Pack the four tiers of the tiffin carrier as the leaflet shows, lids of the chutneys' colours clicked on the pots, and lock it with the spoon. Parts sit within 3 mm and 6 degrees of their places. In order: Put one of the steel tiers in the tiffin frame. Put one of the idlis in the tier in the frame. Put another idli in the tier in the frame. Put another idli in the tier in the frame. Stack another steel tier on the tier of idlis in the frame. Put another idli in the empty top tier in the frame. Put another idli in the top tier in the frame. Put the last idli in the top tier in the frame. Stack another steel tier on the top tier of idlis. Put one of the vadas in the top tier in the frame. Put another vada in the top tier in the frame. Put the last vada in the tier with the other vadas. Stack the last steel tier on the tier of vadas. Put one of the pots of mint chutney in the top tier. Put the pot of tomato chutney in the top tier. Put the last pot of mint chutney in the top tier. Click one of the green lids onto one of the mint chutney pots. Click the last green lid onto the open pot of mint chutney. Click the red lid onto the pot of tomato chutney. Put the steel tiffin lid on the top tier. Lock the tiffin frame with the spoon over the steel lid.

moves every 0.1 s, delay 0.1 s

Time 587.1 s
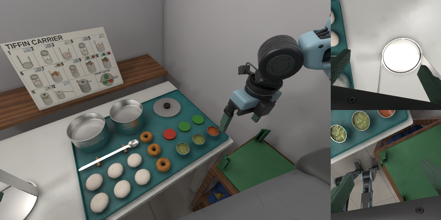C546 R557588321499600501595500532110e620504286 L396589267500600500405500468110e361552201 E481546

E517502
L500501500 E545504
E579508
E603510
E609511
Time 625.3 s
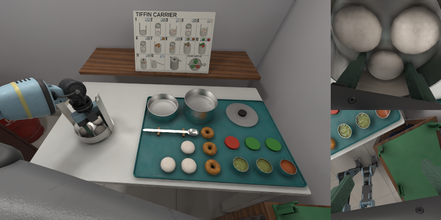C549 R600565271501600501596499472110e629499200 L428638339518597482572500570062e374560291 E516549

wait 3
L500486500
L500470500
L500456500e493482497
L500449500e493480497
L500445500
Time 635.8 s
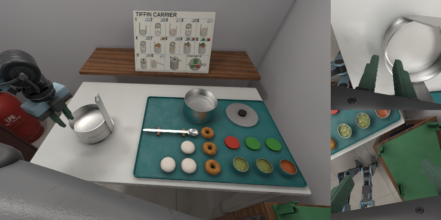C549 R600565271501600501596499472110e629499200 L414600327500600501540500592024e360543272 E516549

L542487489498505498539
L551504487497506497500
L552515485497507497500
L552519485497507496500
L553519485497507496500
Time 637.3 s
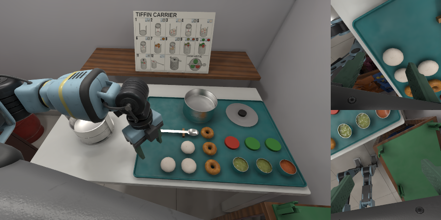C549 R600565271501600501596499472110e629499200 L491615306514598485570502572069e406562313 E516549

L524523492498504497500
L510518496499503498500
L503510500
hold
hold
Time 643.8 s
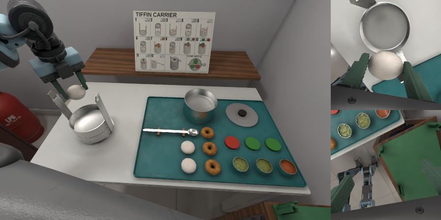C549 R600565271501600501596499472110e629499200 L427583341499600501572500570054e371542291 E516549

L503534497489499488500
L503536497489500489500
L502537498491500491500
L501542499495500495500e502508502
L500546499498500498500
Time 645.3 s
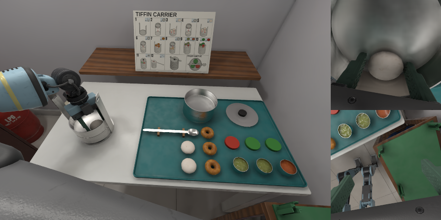C549 R600565271501600501596499472110e629499200 L428627339518597481571500570062e373554291 E516549

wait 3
L500486500
L500471500
L500458500
L500451499
L501447500
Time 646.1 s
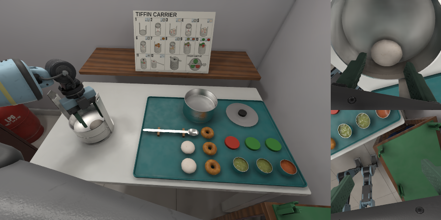C549 R600565271501600501596499472110e629499200 L428616339518597481571500570062e371551290 E516549

L500447500e498484499
L500447500
L502447500500500500506
L512454498500502500500
L523464495501504500500
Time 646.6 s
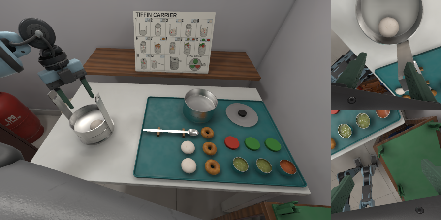C549 R600565271501600501596499472110e629499200 L429588339518597482571500570068e371544290 E516549

L536488492502507501500
L544509491503510502500
L547520490503512502500e523505523
L548522490503512501500e523505522
L547522490503511501500
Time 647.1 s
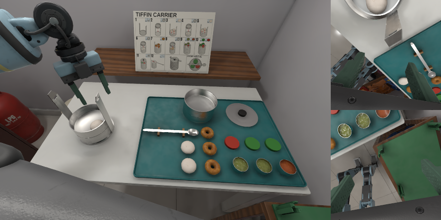C549 R600565271501600501596499472110e629499200 L447583335513598484581499559068e379544299 E516549

L547522490503511501500
L547522490504512501500
L548523490504512501500
L548522490503512500500
L547522490503512501500
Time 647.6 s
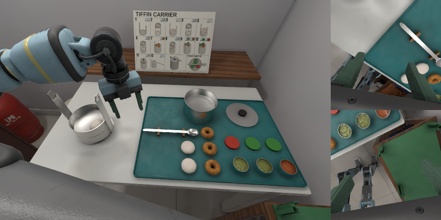C549 R600565271501600501596499472110e629499200 L473595329507599488592498540068e397548311 E516549

L547522490504511501500e542507516
L547521491504511501500
L547521491504512501500
L547522490504512501500
L547522490504511501500
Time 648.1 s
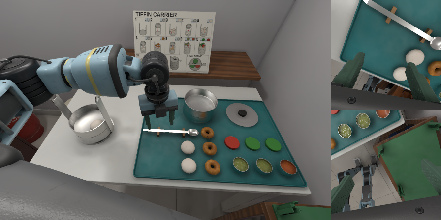C549 R600565271501600501596499472110e629499200 L498607324503600493598499519068e420553319 E516549

L546522491503511501500
L541524492503511500500
L534527493503510500500
L520524496503507500500
L509518498502505500500
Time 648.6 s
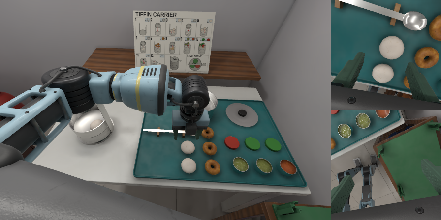C549 R600565271501600501596499472110e629499200 L521620319500600498600500498068e444560319 E516549

L501509500
hold
L500500500
hold
L500502500
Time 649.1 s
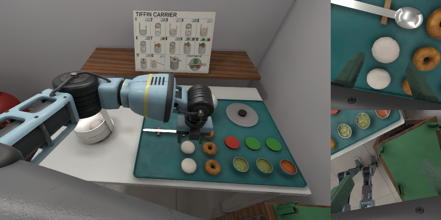C549 R600565271501600501596499472110e629499200 L523625319500600500600500494068e447562318 E516549

L500509500
L499519500
L499525500
L500526500
L501521500
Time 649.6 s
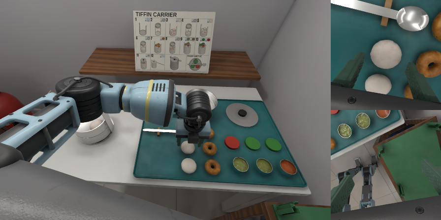C549 R600565271501600501596499472110e629499200 L523632319500600500600500494068e447566317 E516549

L500515500
L500507500
hold
hold
L500500500500500500484
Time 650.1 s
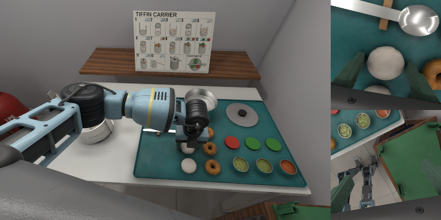C549 R600565271501600501596499472110e629499200 L523639319500600500600500494068e448569316 E516549

hold
hold
hold
hold
hold
L499487500
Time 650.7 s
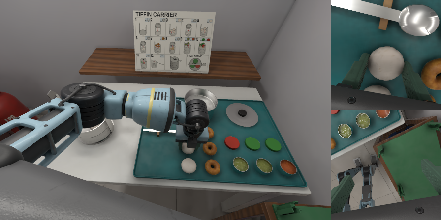C549 R600565271501600501596499472110e629499200 L523639319500600500600500494053e448569316 E516549

L497473501
L489463504e487477508
L478460507
L469461511
L463465512
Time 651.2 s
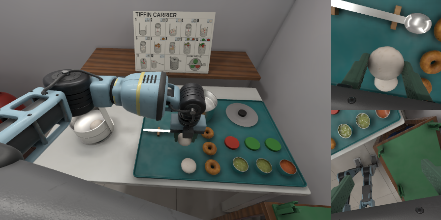C549 R600565271501600501596500472110e629499200 L517622321500600500600500494053e442561319 E516549

L461467513
L461467513
L461467513
L461467513
L461467513
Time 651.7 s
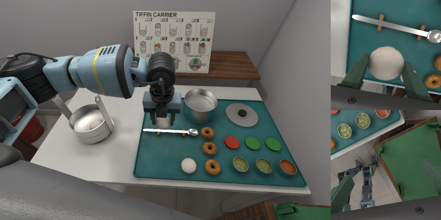C549 R600565271501600501596500472110e629499200 L496604328500600500600500494053e421551320 E516549

L461468513
L461468513
L460468513
L459471514e468484486
L457475515
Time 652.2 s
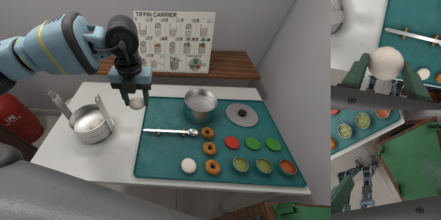C549 R600565271501600501596500472110e629499200 L475587335500600500600500494053e403543315 E516549

L454481516
L452487516
L451494516
L450498517
L450500517
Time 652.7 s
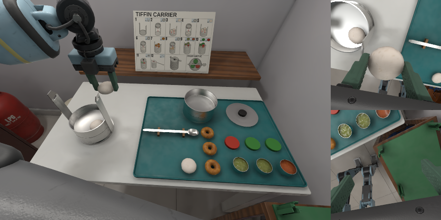C549 R600565271501600501596500472110e629499200 L449579344500600500600500494053e387539305 E516549

L451500516
L454500515e482496483
L458500514e486497486
L469499510
L480500506
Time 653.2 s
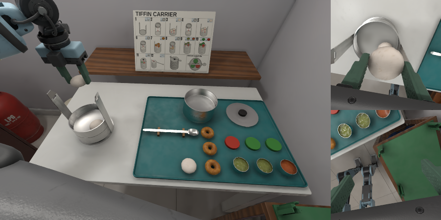C549 R600564271501600501596499472110e629499200 L427579351500600499600500494053e376539296 E516549

L491500504
hold
hold
hold
L500514500
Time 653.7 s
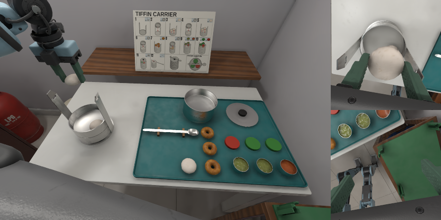C549 R600564271501600501596499472110e629499200 L421579353500600499600500494053e374539294 E516549

L500529500
L500543499
L500549500501500500500
L500553500
L499553500
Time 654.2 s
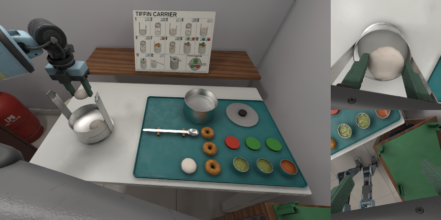C549 R600564271501600501596499472110e629499200 L421598353500600500600500494053e374544293 E516549

L500552500e503510502
L500548500e504510503
L500537500
L500526499
L500515500
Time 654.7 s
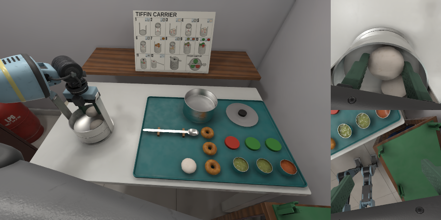C549 R600565271501600501596499472110e629499200 L421623353500600500600500494053e375551294 E516549

L500510500
L500505500
L500502500500500500509
L500501500
hold
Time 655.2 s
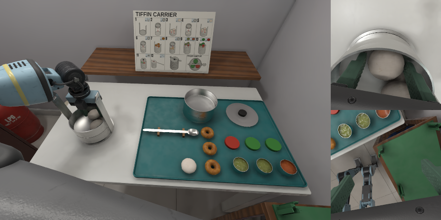C549 R600565271501600501596499472110e629499200 L421627353500600500600500494062e376552295 E516549

hold
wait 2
L500486500
L500471500
L500457500
L500451499
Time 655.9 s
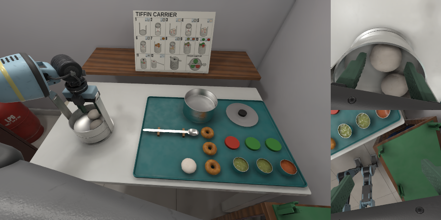C549 R600565271501600501596499472110e629499200 L421619353500600500600500494062e375551294 E516549

L500447500
L500447500
L501446500e501483502
L505448498500500500506
L517456492499500500500
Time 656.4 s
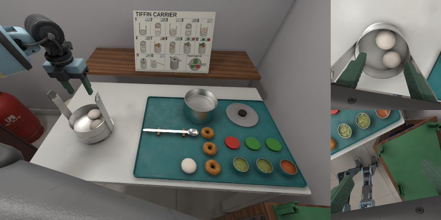C549 R600565271501600501596499472110e629499200 L422590353500600500600500494063e373543293 E516549

L530468485498500500500
L540482479498500500500
L546494476497500500500
L548501475497500500500
L548504475497500501500e522498519
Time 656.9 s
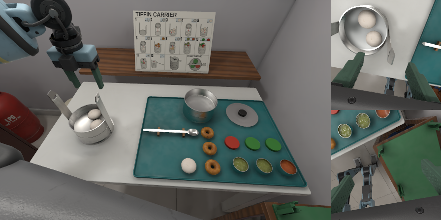C549 R600565271501600501596499472110e629499200 L441578343500600497600500494068e379539299 E516549

L547509475497500500500e524499519
L547513476497500500500e525502519
L545519476497500500500
L544521477497500500500
L543524477497500499500
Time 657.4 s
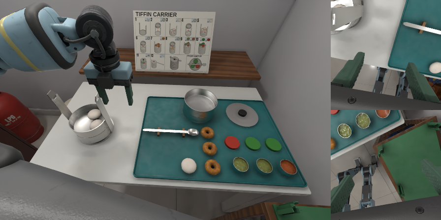C549 R600565271501600501596499472110e629499200 L465585330499600492600501494068e392540309 E516549

L543525478497500499500
L542525478497500500500
L542525478497500500500
L543525478498500500500e538512511
L543525478498500500500e539512509
